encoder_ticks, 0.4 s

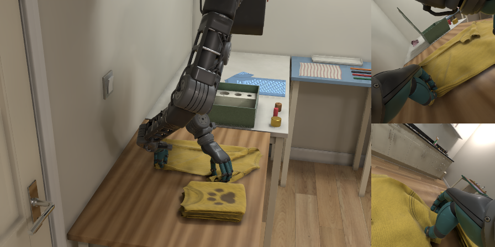R joints 8 -8 -87 54 57 -49 -89, 21 186 18, -6 7 -100, -78 61 10, 44, tips 15 17 124, 21 76 125, 4 76 125, -12 75 122. L joints 9 40 -65 79 92 -35 -93, 256 144 15, -1 -8 -100, 8 99 -8, 0, tips 14 -46 122, 23 -55 125, 3 -54 124, -12 -50 122. Torso joints 633. Base. Camera -73 1683 965, 14 -89 -44, -99 -16 2
2134,1962,1062,2666,2702,1492,1039,44,15,17,124,21,76,125,4,76,125,-12,75,122,2155,2502,1308,2949,3092,1648,986,0,14,-46,122,23,-55,125,3,-54,124,-12,-50,122,633,0,0,2048

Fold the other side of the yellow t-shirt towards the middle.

2112,1992,1084,2693,2698,1538,1070,0,18,57,111,20,52,120,4,63,122,-12,69,122,2155,2502,1307,2948,3092,1648,987,0,20,-75,105,19,-35,116,5,-45,120,-12,-50,122,633,0,0,2048
